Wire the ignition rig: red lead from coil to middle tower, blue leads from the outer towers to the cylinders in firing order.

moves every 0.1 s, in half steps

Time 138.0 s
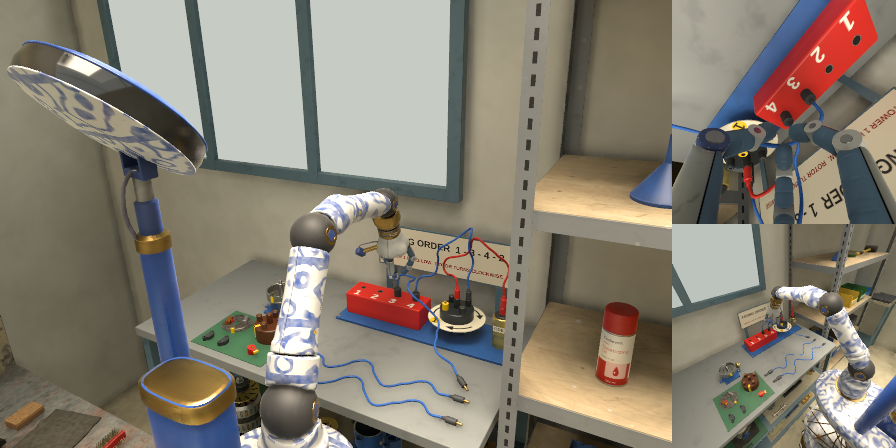C521 R537673591515595527531470590018t500482645i514508644m486508644e486608504

R546450410449486505500t500496503i506504504m494503504
R558466405443486507500
R568486407441486509500
R573504410441484511500
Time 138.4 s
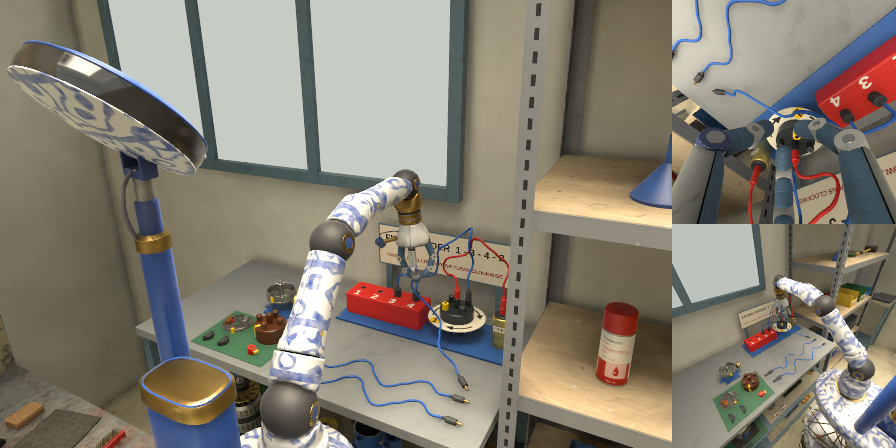C521 R549667571510599490521508597026t500479647i518511647m482510646e496615510

R574524412442484513500i501500500
R571540414448484513500
R565560420454486514500
R558578426459488514500
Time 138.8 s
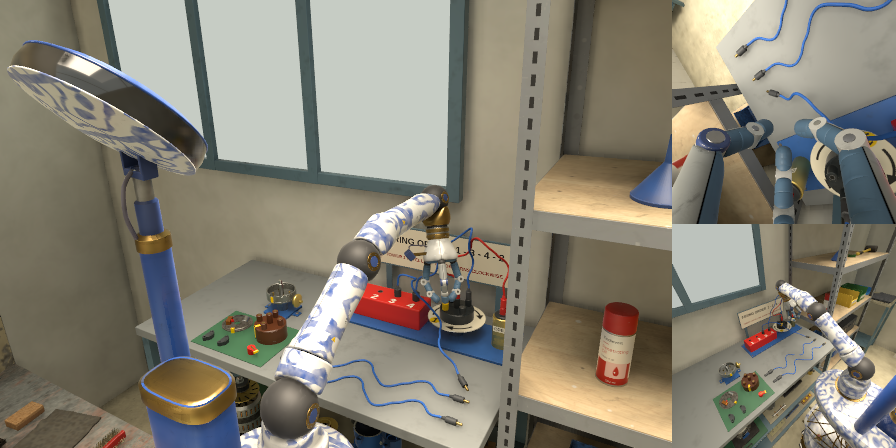C521 R564677553503590457508542590026t500479647i518510647m482510646e509629517

R545594439464488513500
R533604453465490512500
R521602469471494506500
R514598480476498503500
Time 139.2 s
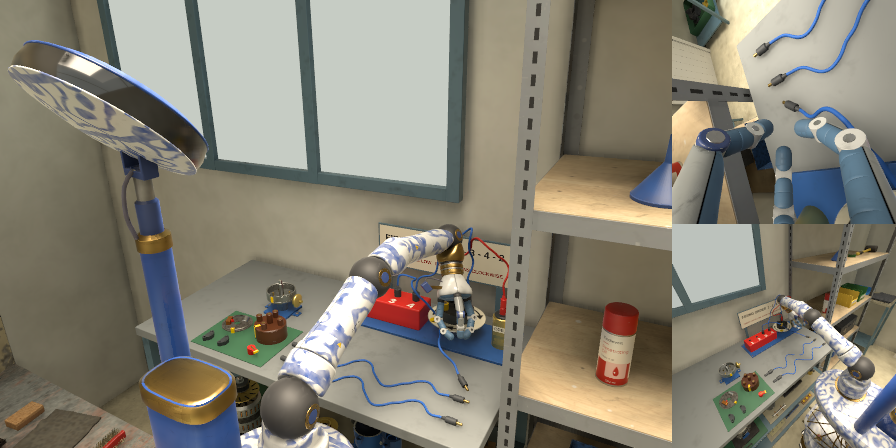C521 R570698543500578438499562578026t500479647i518510647m482510647e515642521

R507580486486500499500e500544521
R503562492
R500534497
hold
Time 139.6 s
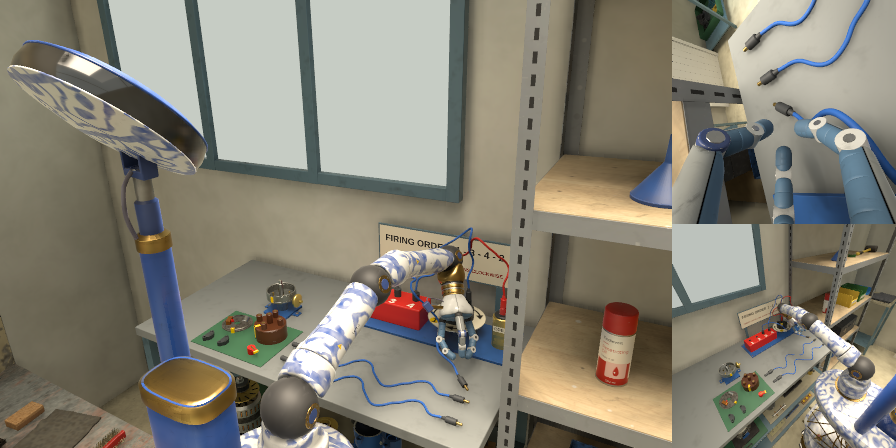C521 R571709541500575434500566575026t500479647i518510647m482510647e516648524

R500500500
hold
R499500498500498500500
R495510491496486498500
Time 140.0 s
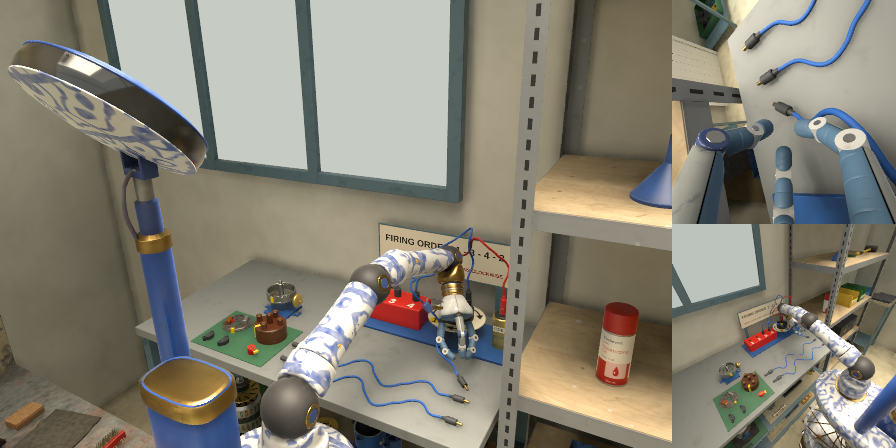C521 R571709541502575434498566575026t500479647i518510647m482510647e515648524

R493520482490472498500
R490524479486466499500
R492526478486466499500
R495526476490476498500
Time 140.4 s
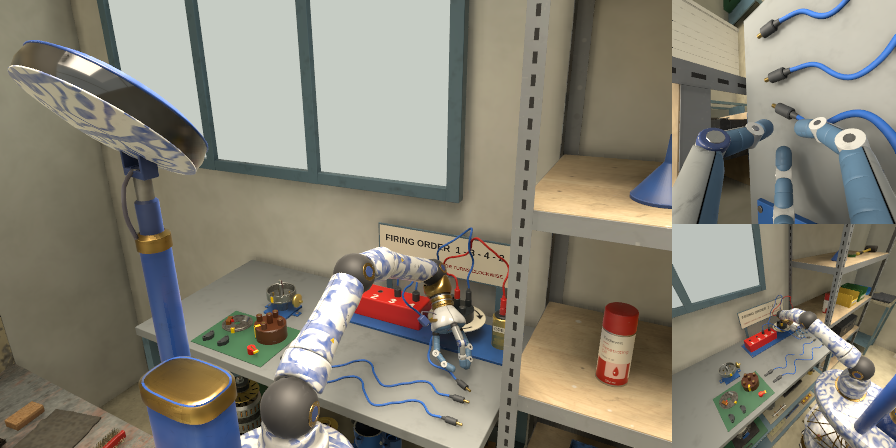C521 R569714537518569430483572567026t500479647i518511647m482510647e506641526

R496526474493486498500
R499522477
R501518483
R503514485
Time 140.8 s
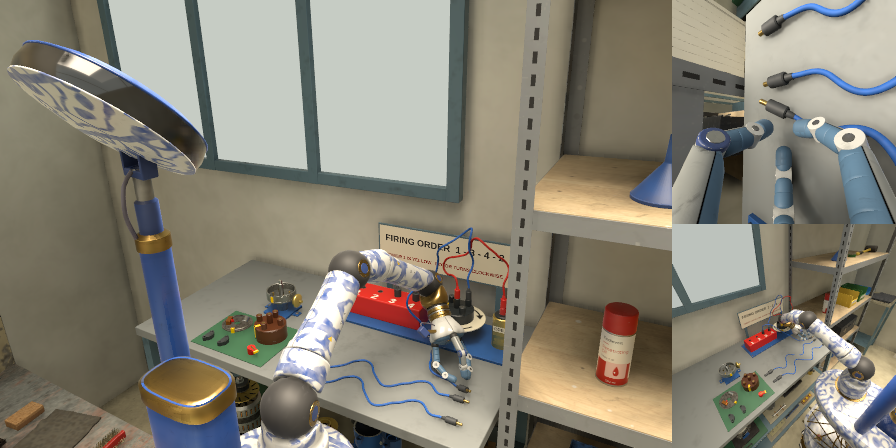C521 R569719532521567429480574564025t500479647i517508646m482510647e504639526

R502512487t500503500i498500501m502499500
R502510493t500505500i497501501m504498500
R502508496t500505500
R503508497t500505500i497503502m504498500
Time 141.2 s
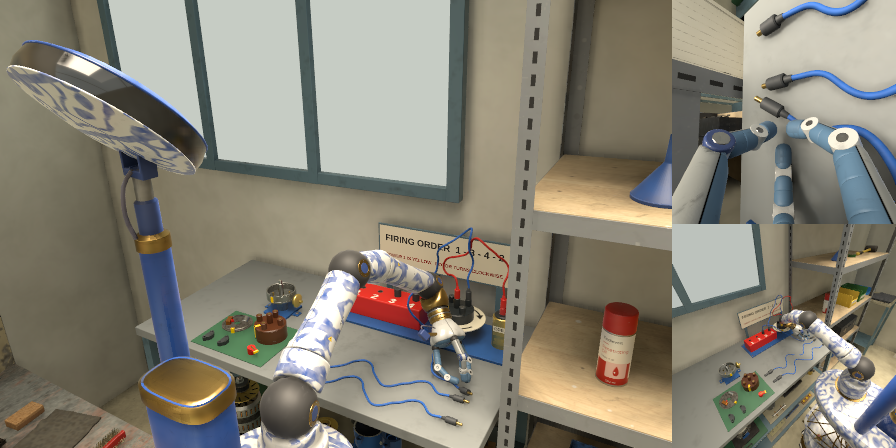C521 R570720531521567429480574565016t500484647i514503645m485508646e504639526

R502508499t500505500i497503502m504498500
Rt500505500i497503502m504499500
R502506499t500505500i496504502m504499501
Rt500505500i496504502m504499501
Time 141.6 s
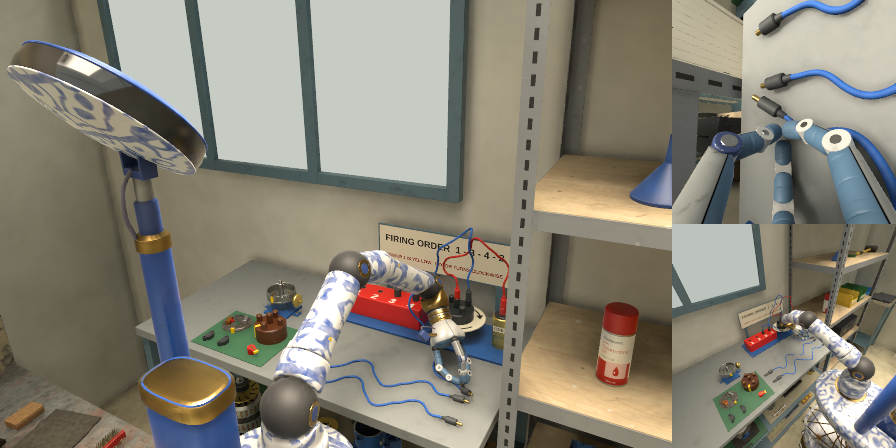C521 R570720531521567429480574565007t500489647i511500645m489505646e504639526

Rt500505500i496503502m504499501
Rt500506500i495503501m505498500
Rt500507499i494503500m506498499
Rt500508498i493502500m506497499
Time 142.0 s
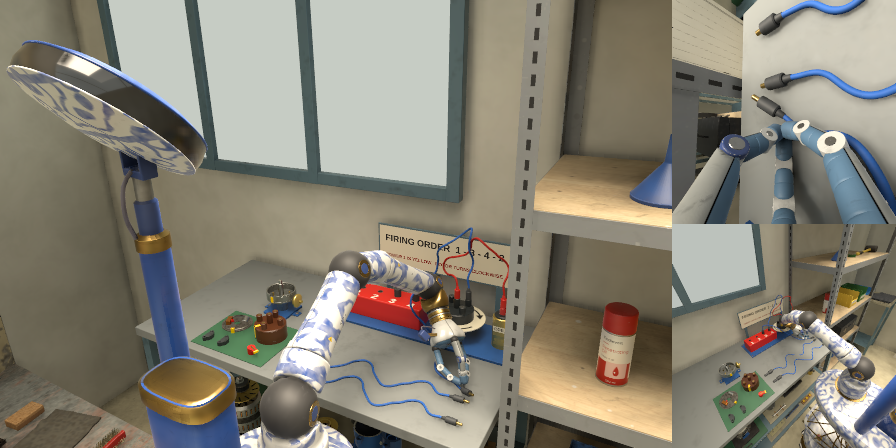C521 R570720531521567429480574564000t500492649i509499647m494504647e504640526

Rt500497498i501505500m497501499
R503502497t500491498i507509500m492504499
R503500497t500487498i513513499m488507499
Ri513516499
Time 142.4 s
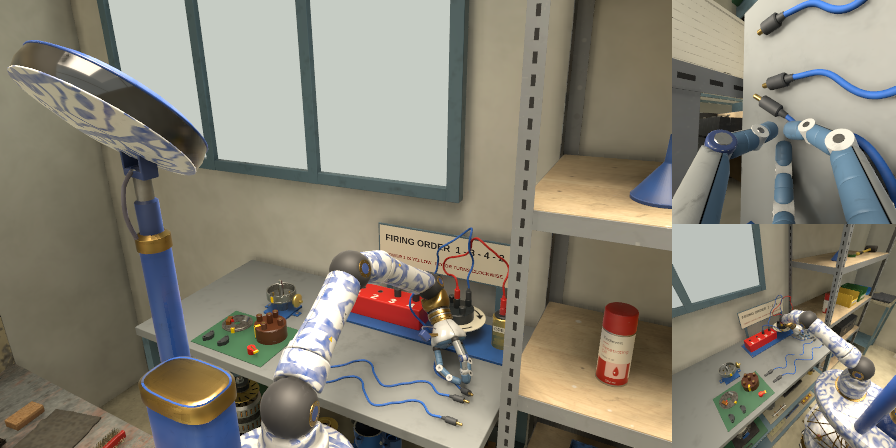C521 R570720531521567429480574564015t500482647i513503644m487507646e504639526

R497498503i513516501m493504501
R495494510i511516502m494504501
R493488517i509515504
R491482523i507513504m499501500
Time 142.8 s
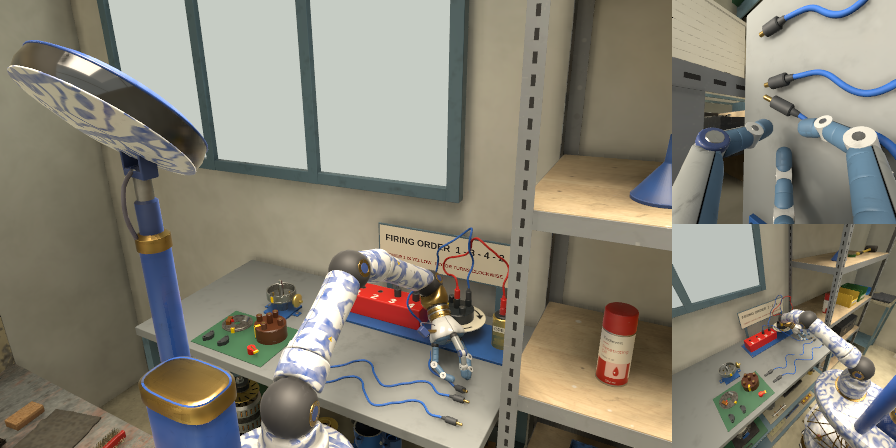C521 R569718532521567429480574564030t500478647i521512644m481511647e504639526

R491476529
R491472532i502505503
R491470532i498498502m501499500
R492474528i494493500
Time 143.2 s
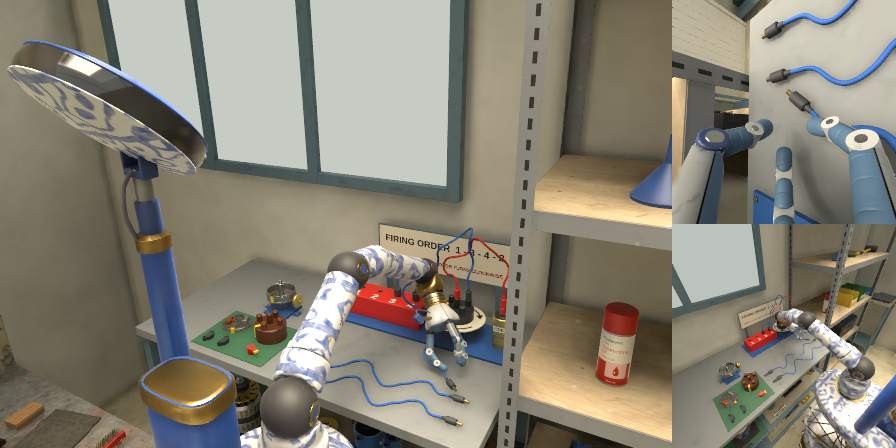C521 R567712540521567429480574565034t500478647i525520648m481511647e503640527

R494480521i493491499
Ri495493499
hold
R500500500i499498499
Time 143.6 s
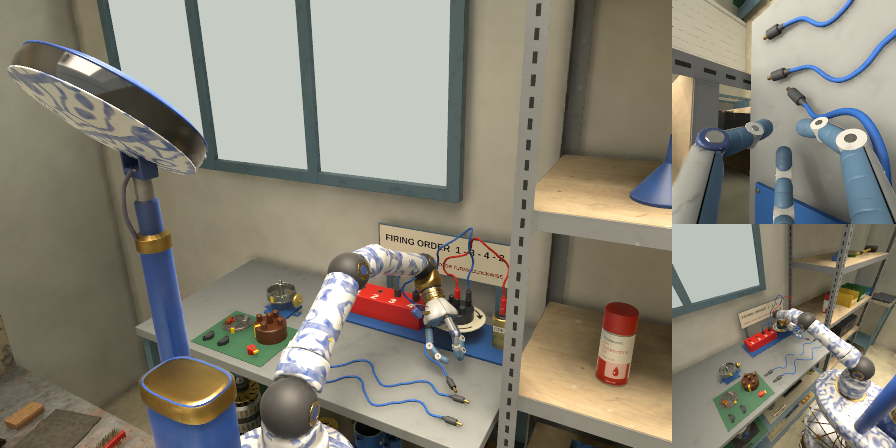C521 R567710541521567429481574565028t500478647i519512647m481511647e503641527

hold
hold
R490504488503498500500
R479508479507498502500
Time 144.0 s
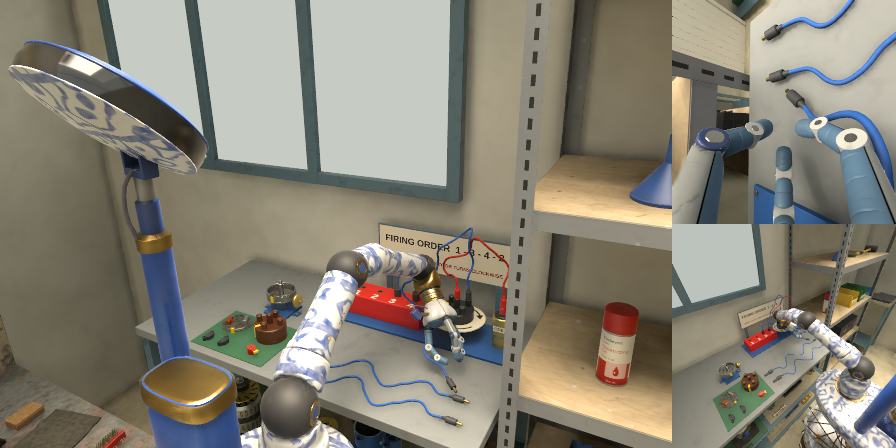C521 R565711540522568430480573565027t500478647i519511646m481511647e502640527

R475510474508498503500
R479514473508496503500
R485516476507496502500
R490514479
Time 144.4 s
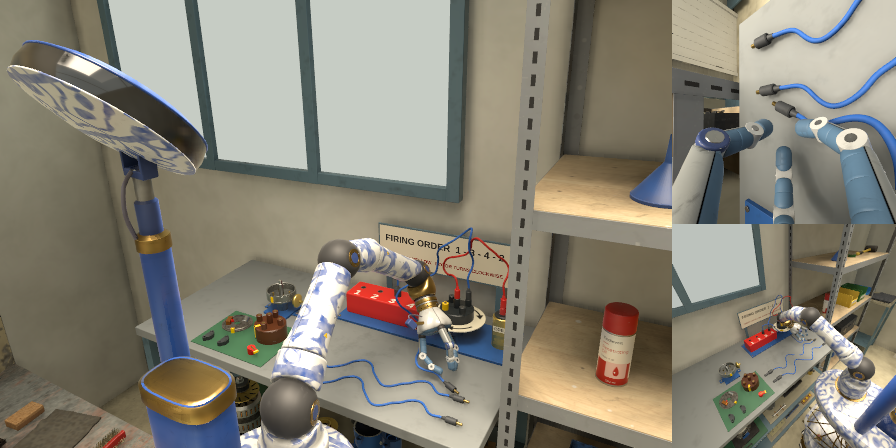C521 R561714535522572435477569569027t500478647i519511646m481511647e498631523

R497514484501500502500
R501512486
hold
hold
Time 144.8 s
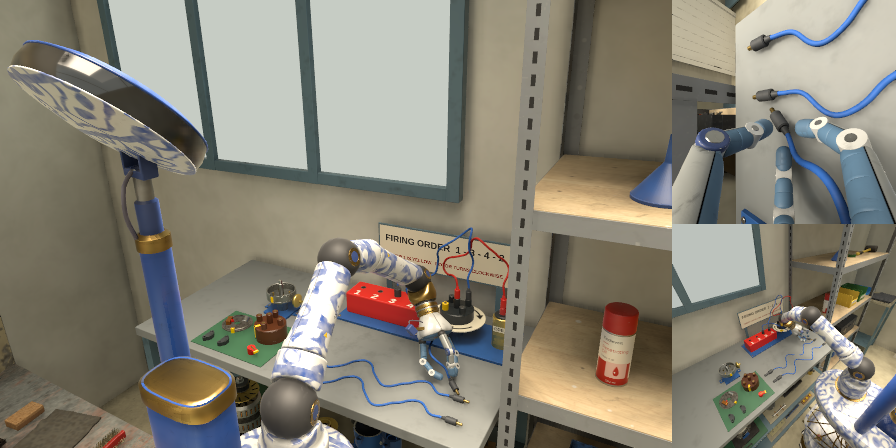C521 R561716533522573435477569569027t500478647i519511646m481511647e498630523

R500500500
hold
hold
R505502490500506500500
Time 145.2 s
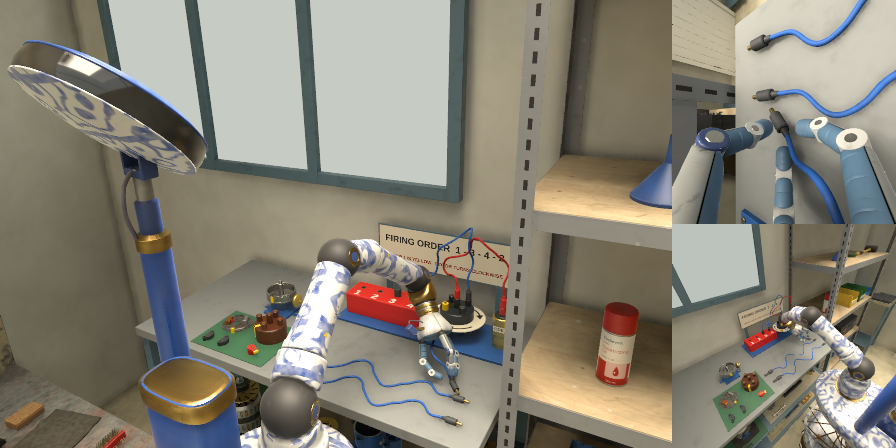C521 R561716533521573435477569569027t500478647i519511646m481511647e498630523

R511506480499510498500
R513510475497508500500
R510512478
R506512482500502500500
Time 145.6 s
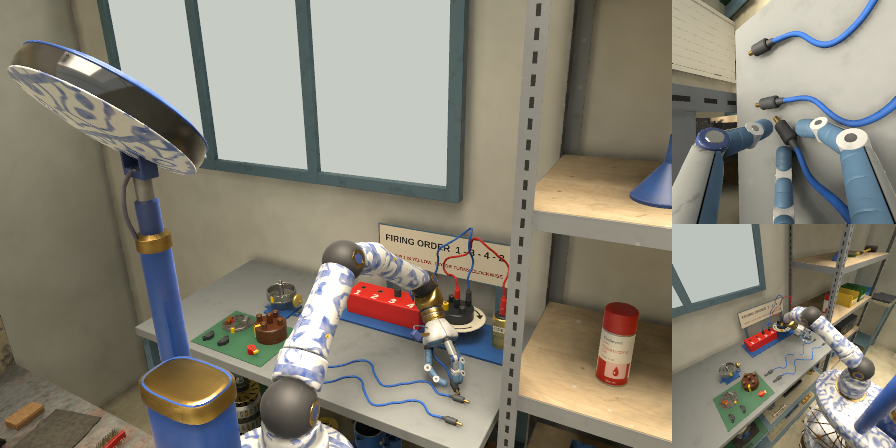C521 R564718528518572433481570569027t500478647i519511646m481511647e501631523

R504512486t500503500i498499500m503498500
R503508492t500505500i496498500m505497500
R503504497t500505500m505498500
R502504499t500505500i497499501m505498500
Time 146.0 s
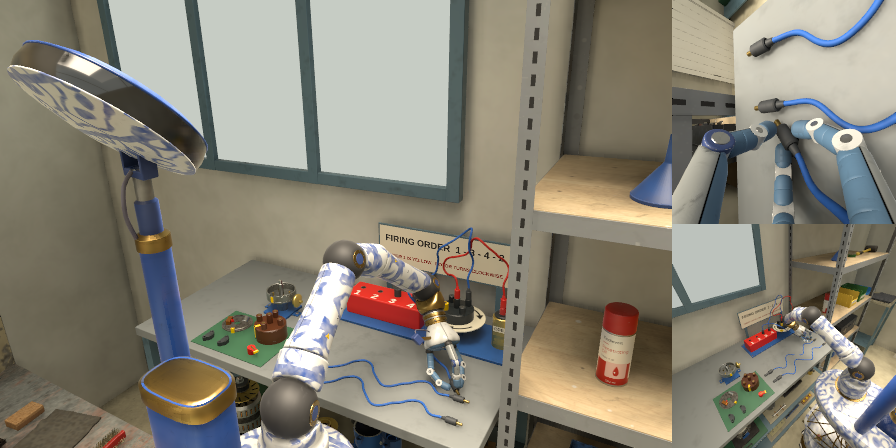C521 R564720526518572433481570569018t500483647i516508646m486507647e501631522

R500504500t500505500i496499501m505498500
Rt500505500i501502501m501501500
Rt500501499i499501500m502500499
Rt500504498i495499498m507498497
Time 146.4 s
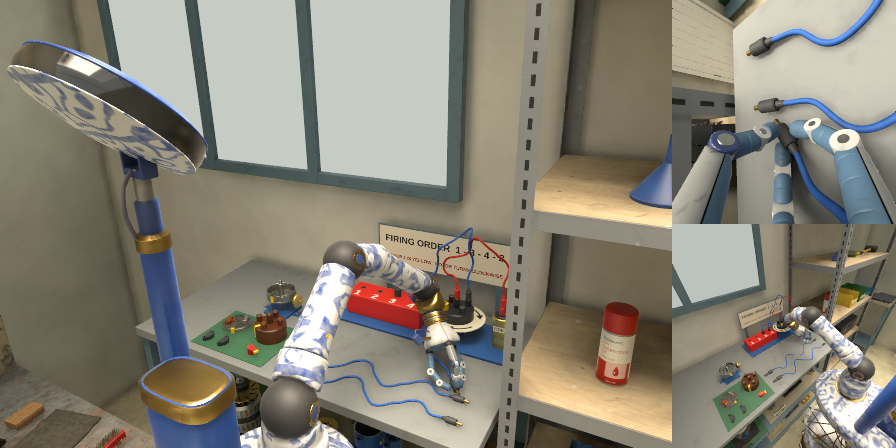C521 R564720526518572433481570569015t500486647i515507646m486506647e501631523

Rt500507496i490496495m511495494
Rt500508496i489496495m511495494
hold
R500500500t500508496i488495495m512494494
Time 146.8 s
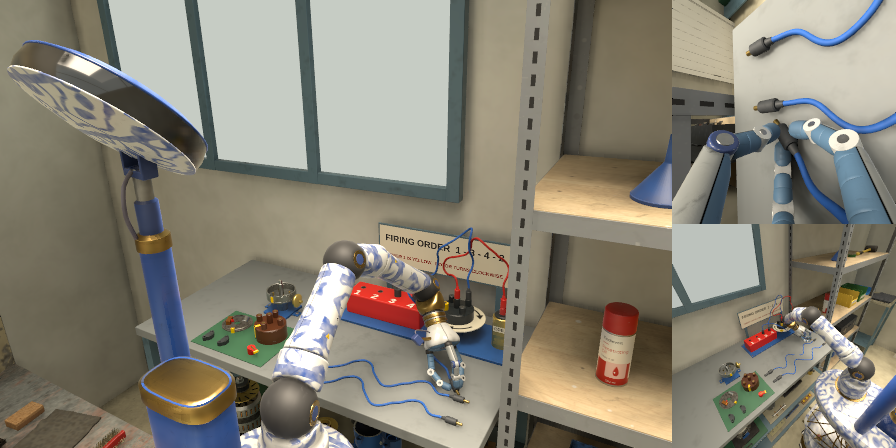C521 R564720526518572433481570569012t500487646i514506646m488506646e501632523

R500488500t500510495i486494493m514493492
R500474500502500499500
R498456501509504495500
R498442501518508490500
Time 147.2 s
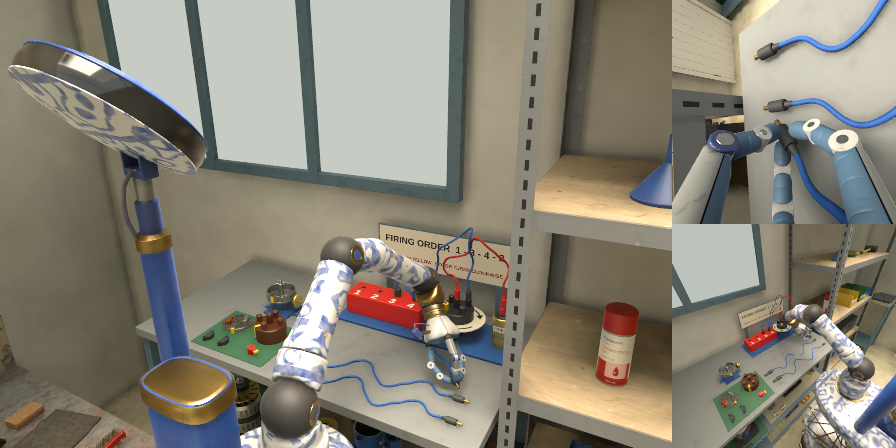C521 R564713527519574436484567573012t500487646i514506646m488505646e500628520

R497424505529512485500
R495410512540516482500e463422439
R493406522548520482500e462424432
R491410532551522482500
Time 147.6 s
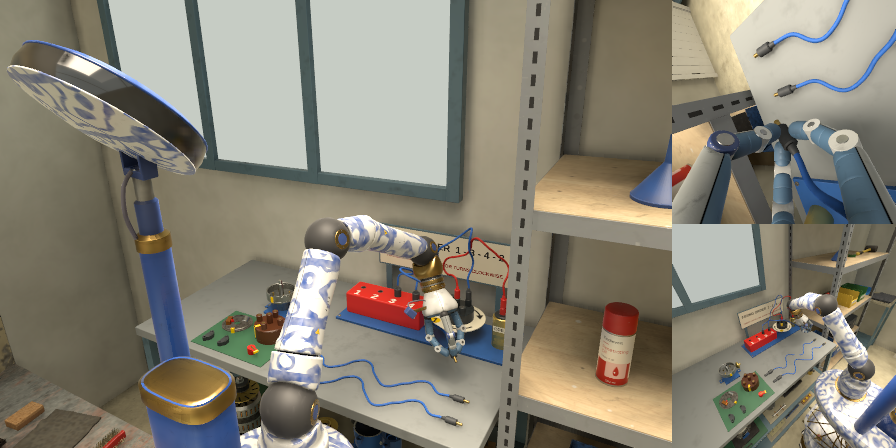C521 R563695531523588458502542591012t500487646i514506646m488505646e493612508

R488420545552524484500
R485434556553526485500
R481450567553526488500
R481464575553526491500
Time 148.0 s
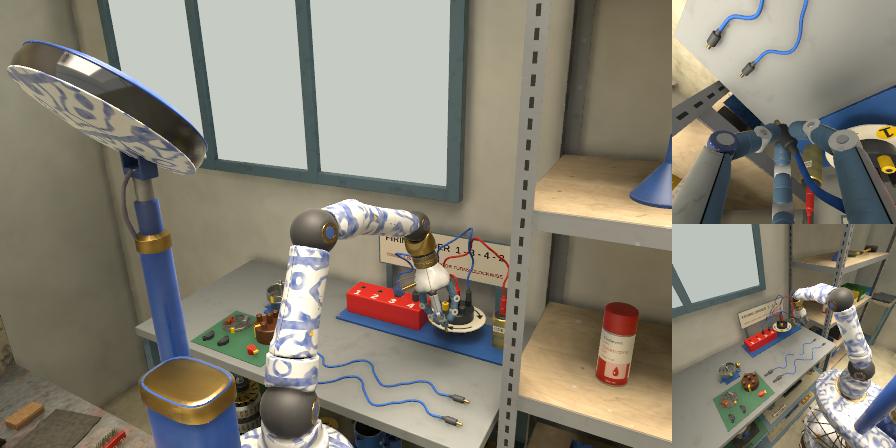C521 R560683543526595486520509598012t500487646i514506646m488505646e488603496

R480480584554526492500
R480490589556526494500
R479496595557526498500
R484498601554524501500
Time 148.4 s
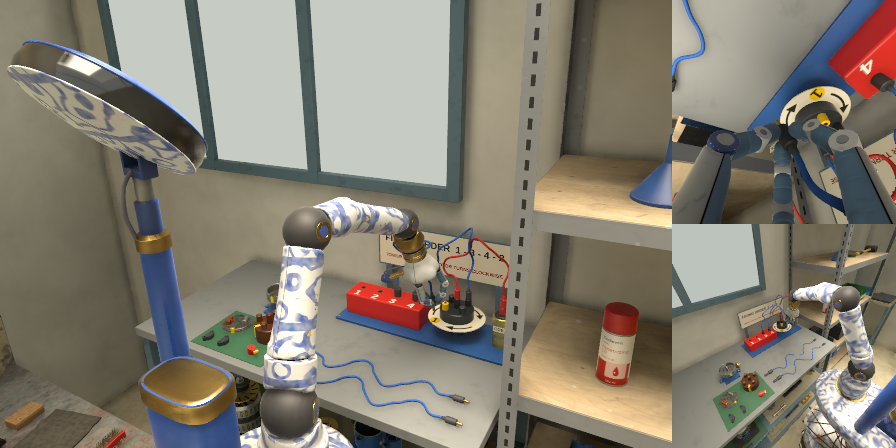C521 R555680565530593522541467585012t500487646i514506646m488505646e485600492

R495498610547520502500
R506498617537514503500
R523500609521506500500
R539502596
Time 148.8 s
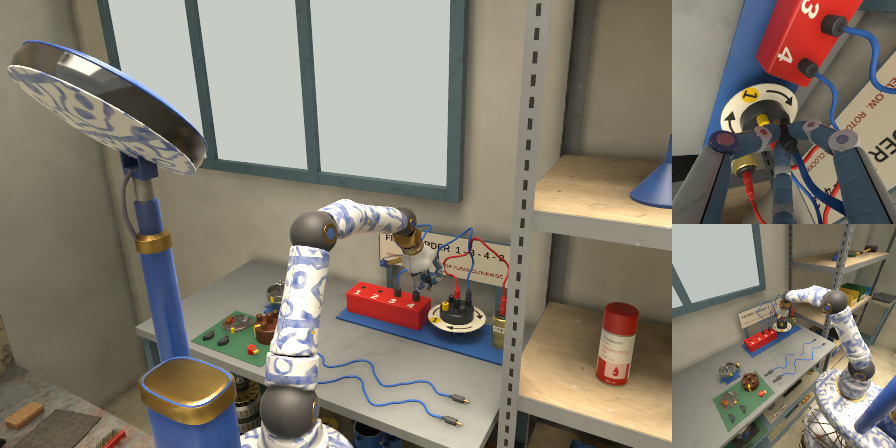C521 R556679586532587538549451572012t500487646i514506646m488505646e487605500

R545504583
R545506564
R546514532
R546522505
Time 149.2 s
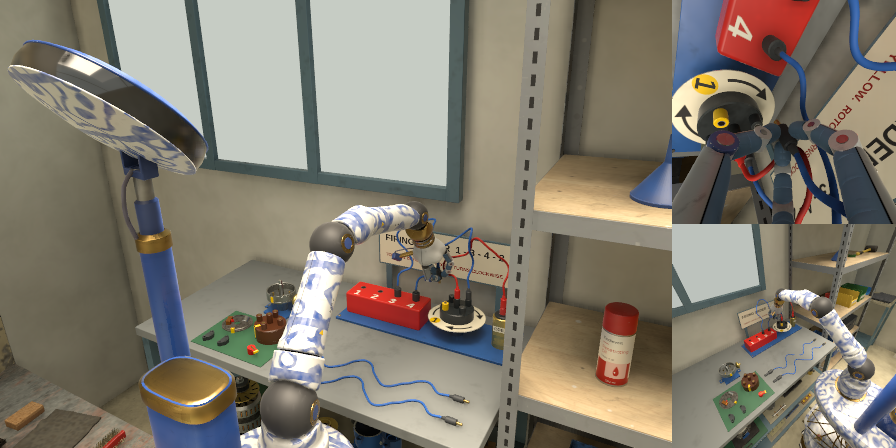C521 R567681599532587538549451572012t500487646i514506646m488505646e495616512

R541522486
R531520478
R524520476
R521516479
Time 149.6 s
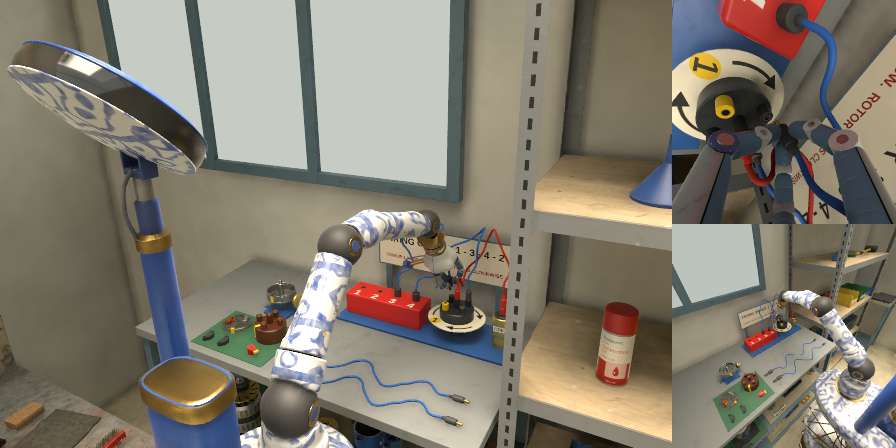C521 R574685596532586539548450572012t500488646i514506646m488506646e500617511

R511510485
hold
hold
hold
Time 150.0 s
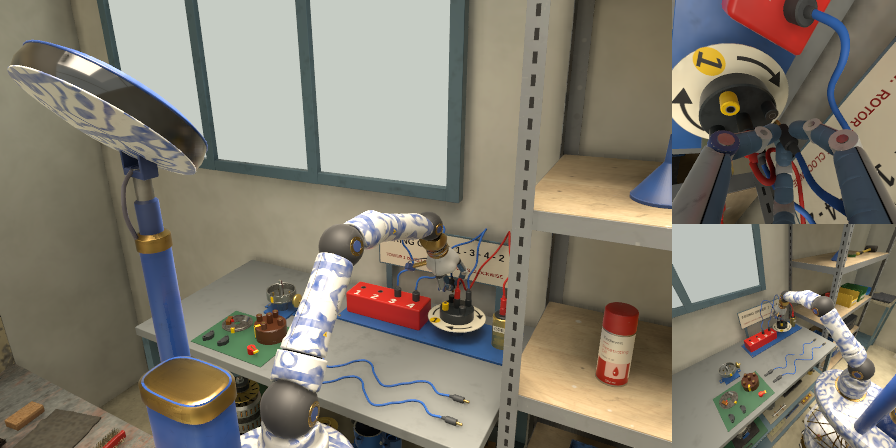C521 R574686595532586539548450572012t500488646i514506646m488507646e500617511

hold
R499504496505516509500
R499508496509528513500
R499506496506520510500
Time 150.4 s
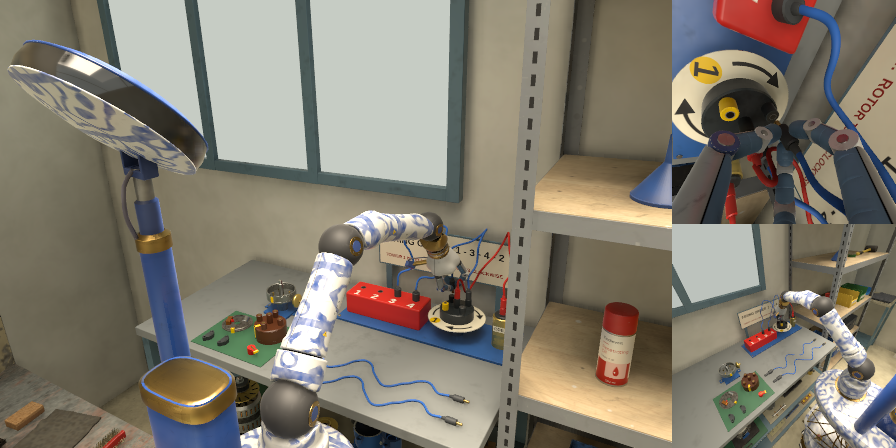C521 R574686594532587538559450564012t500489645i515506646m489508646e500618511

R497504497
hold
hold
R496506495503508503500
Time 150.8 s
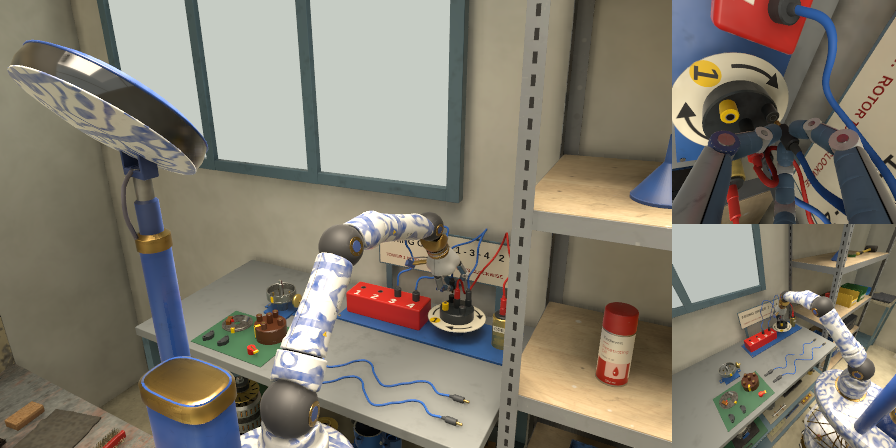C521 R574686594531587538560451563012t500489645i515506646m489508646e500618511

R493506495507514505500
R493508495
R496512495
R499516496m513489492
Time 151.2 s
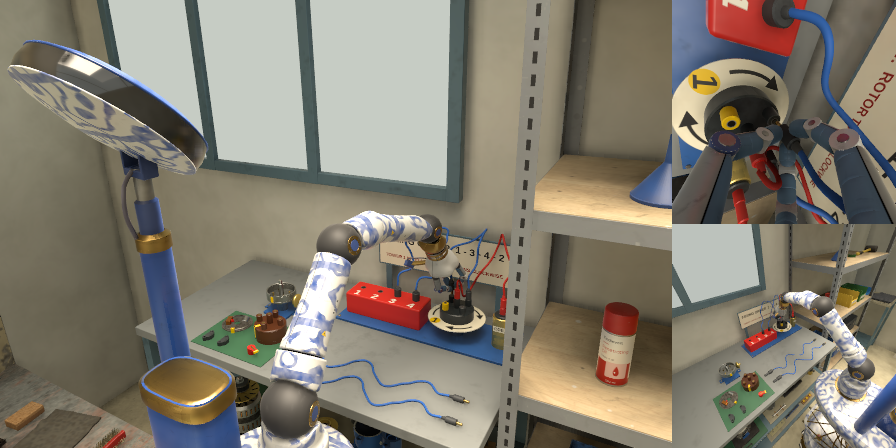C521 R574687594532586539564450559012t500490645i516506646m490510646e499617511

R499518496
R499518496
R499518496
hold
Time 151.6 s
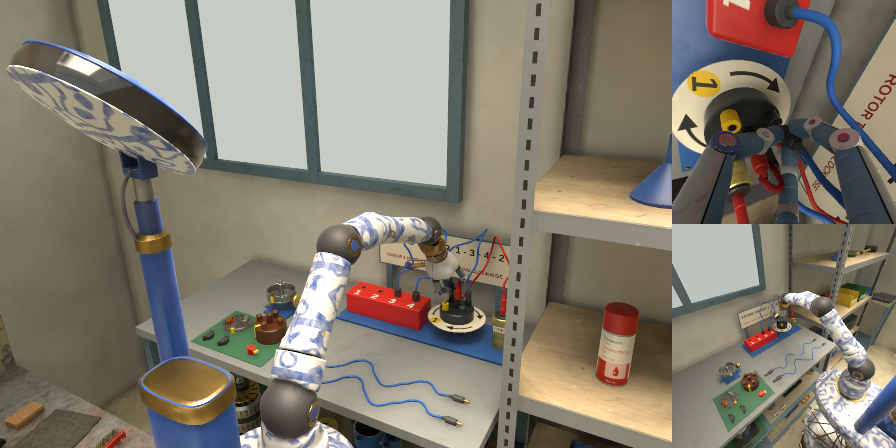C521 R574689594532586539563450559012t500491644i516506646m491513646e499617512

R499516496
hold
hold
R500518494t500507497i482493491m513485491
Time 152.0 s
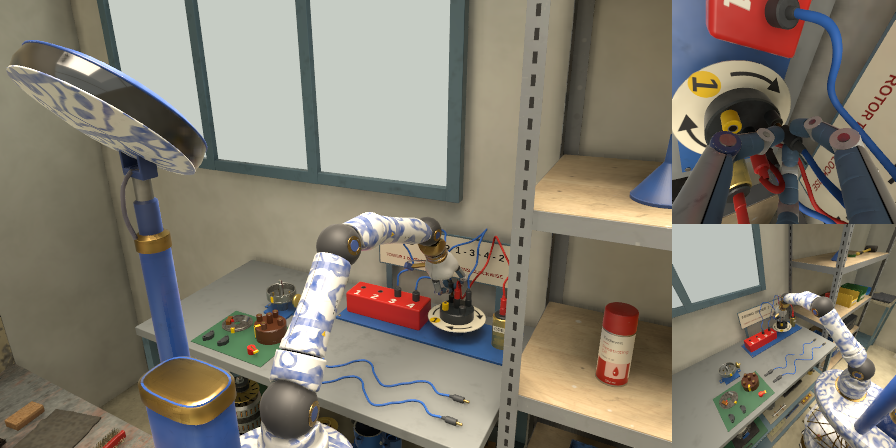C521 R574689594532586539563450559012t500492644i516506646m492513646e499617512

R501520492i481493491
hold
Rt500506497m512483491
hold
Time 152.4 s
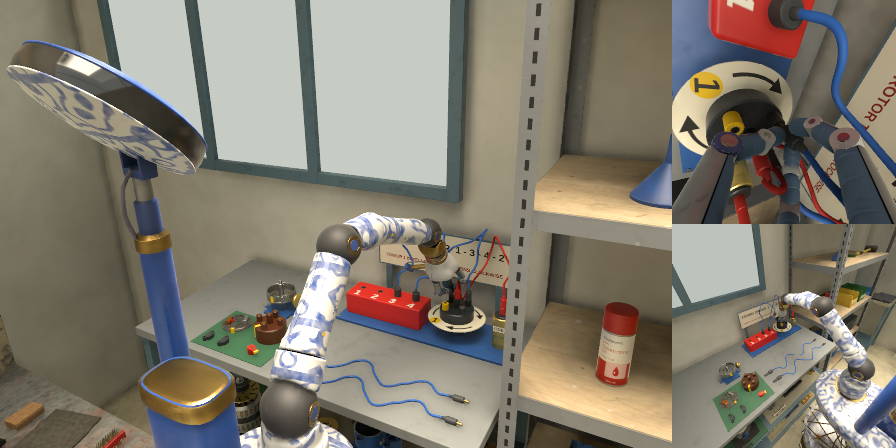C521 R573690594532586539563450559011t500493644i517505646m493514646e499617511

hold
R502520496
R502522496
hold
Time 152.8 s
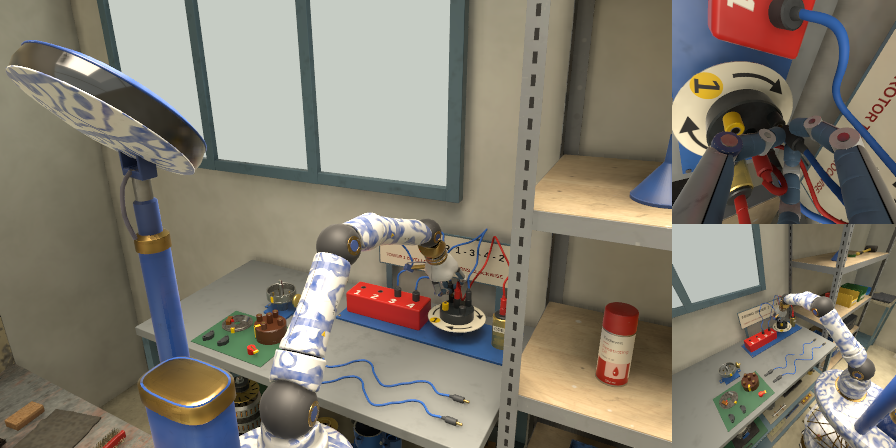C521 R573690594532586539563450559011t500493643i517505646m493515646e499617511

R503522495
hold
hold
R502520496
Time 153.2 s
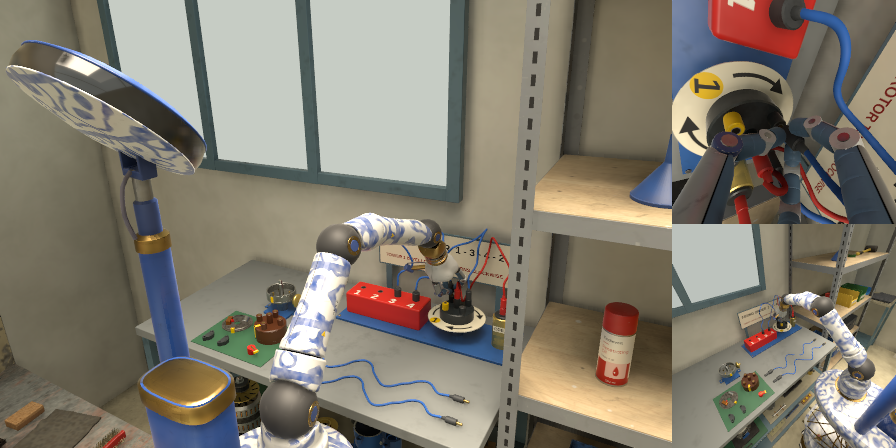C521 R574690594532586539563449559011t500494643i517505646m493515646e499617511

hold
hold
hold
hold
